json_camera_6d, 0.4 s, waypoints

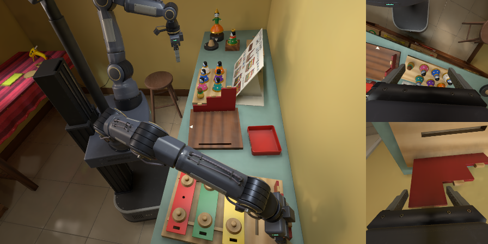R 324 320 641, 65 61 46, 22 -73 65, 98. L -33 -375 1172, 12 68 72, -11 -71 69, 110. Base. Camera 1670, -12 -68 -72
{"right": {"position": [0.324, 0.320, 0.641], "rotation": [-0.730, 0.314, 0.607, 0.225, -0.729, 0.647], "gripper": 0.098}, "left": {"position": [-0.033, -0.375, 1.172], "rotation": [-0.987, 0.163, 0.007, -0.112, -0.712, 0.693], "gripper": 0.110}, "base": [0.000, 0.000, 0.000]}

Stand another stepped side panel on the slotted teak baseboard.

{"right": {"position": [0.323, 0.320, 0.641], "rotation": [-0.729, 0.315, 0.607, 0.225, -0.728, 0.647], "gripper": 0.066}, "left": {"position": [-0.033, -0.375, 1.173], "rotation": [-0.987, 0.163, 0.007, -0.113, -0.715, 0.690], "gripper": 0.110}, "base": [0.000, 0.000, 0.001]}
